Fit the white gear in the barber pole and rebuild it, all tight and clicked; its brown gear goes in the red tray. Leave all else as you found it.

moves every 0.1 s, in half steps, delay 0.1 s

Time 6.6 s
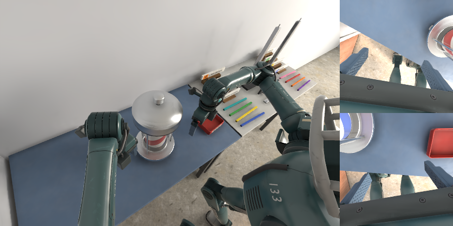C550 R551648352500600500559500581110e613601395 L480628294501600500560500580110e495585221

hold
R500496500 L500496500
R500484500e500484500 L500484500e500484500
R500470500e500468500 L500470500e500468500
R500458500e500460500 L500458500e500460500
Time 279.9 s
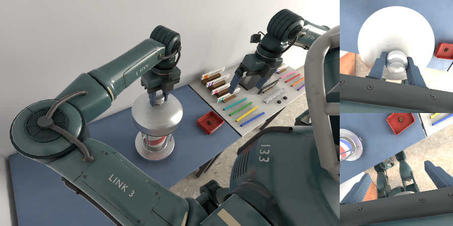C550 R580594357500600500594500534110e648559382 L506607345499600501582500558038e467559281

L500502502498502499500
L500494502
L500492502
hold
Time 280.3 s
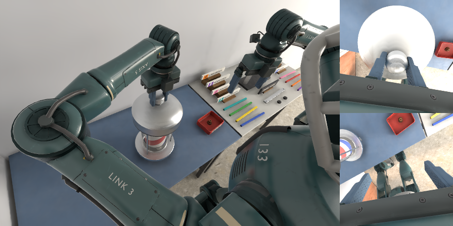C550 R579594357500600500594500534110e648559382 L506607345500600500582500558038e467559281

hold
L500498500500500500500
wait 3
L500500500500500500517
hold
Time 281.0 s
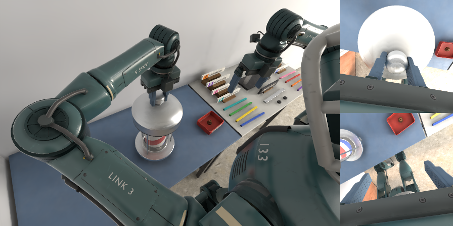C550 R579594357500600500594500534110e648559382 L506607345500600500582500558043e467559281

hold
hold
L500490500
L500464502500502500500
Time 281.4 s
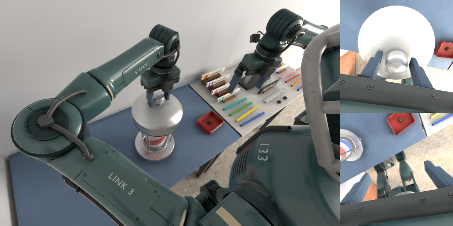C550 R579594357500600500594500534110e648559382 L506606345500600500582500558055e467558281

L500440498500500500500
L498426490500496500500
L490430474500494500540
L477448446500490500540
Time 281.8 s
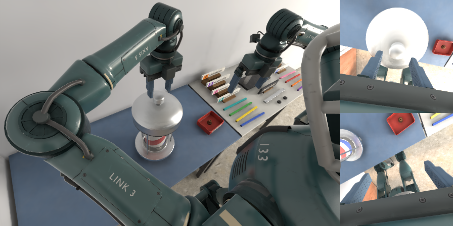C550 R580594357500600500594500534110e648559382 L505592343500600500581500559055e468552279

L467472421500486500540
L464490410500486500540e470498415
L464502410500488500536
L464508410500490500500
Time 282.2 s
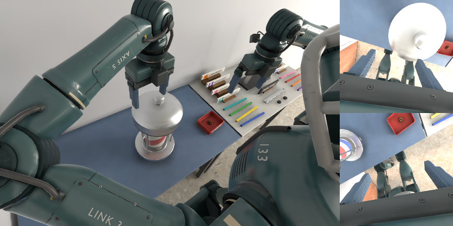C550 R580594357500600500594500534110e648559382 L497588324500600501574500567091e461552261

L462512408498490500500
L462516408498488500500
L464518410498488500500
L465518412498490500500
